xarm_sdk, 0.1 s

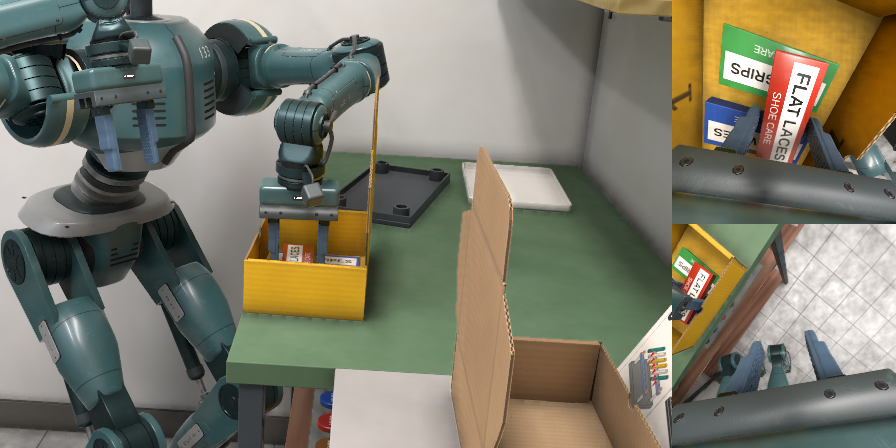R 357 -263 992, 25 0 -97, 0 -100 0, 49. L 474 -61 830, -3 4 -100, -75 -67 -1, 56. Base. Camera 1298 -949 1293, -61 72 -32, 75 66 5
right.set_servo_cartesian([356.7, -263.0, 991.7, -179.8, -14.3, 0.1])
right.set_gripper_position(380)
left.set_servo_cartesian([473.8, -61.2, 830.5, -179.5, 2.9, -48.3])
left.set_gripper_position(432)
base.move(0.0, 0.0, 0.0)

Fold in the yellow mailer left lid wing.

right.set_servo_cartesian([356.7, -263.0, 991.6, -179.8, -14.3, 0.1])
left.set_servo_cartesian([473.8, -61.2, 845.5, -179.5, 2.9, -48.2])
base.move(0.0, -0.2, 0.0)
